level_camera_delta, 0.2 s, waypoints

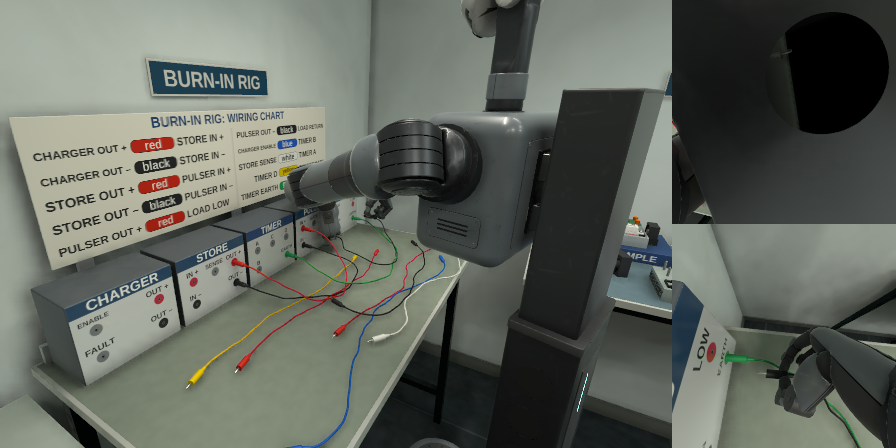R 131 435 1307, -51 86 -9, 72 48 50, 0, tips 17 34 108, 25 55 109, 6 45 63, -14 43 56. L -19 453 1192, 15 62 77, -15 -76 63, 0, tips 12 -45 105, 25 -63 108, 6 -45 64, -14 -43 57. Base. Camera 495, 0 33 94, 100 0 0

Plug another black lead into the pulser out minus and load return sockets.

R498502501500500500500t503507497i499493496m500500500r500500500 L497500500501500501501t501499499i500502500m500500500r500500500 B500500500
